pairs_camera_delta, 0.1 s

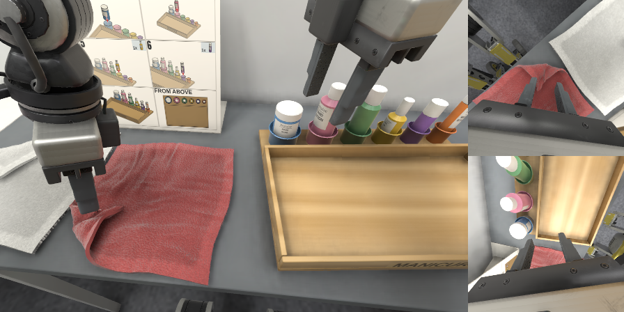R 116 -71 261, -2 62 79, 34 74 -58, 49. L -198 47 280, -23 78 58, -53 -60 60, 37. Base. Head 6 47. Camera 302, 0 -68 -73

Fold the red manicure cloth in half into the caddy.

R: position x=-42 y=+31 z=+10 rotation rx=-1.5 ry=+3.4 rz=+7.1 | L: position x=-6 y=-5 z=+7 rotation rx=+1.3 ry=+7.9 rz=+2.2 grip=+4 | base forward=+0 left=+0 turn_left=+0.0 | head pan=-0.1 tilt=+0.0
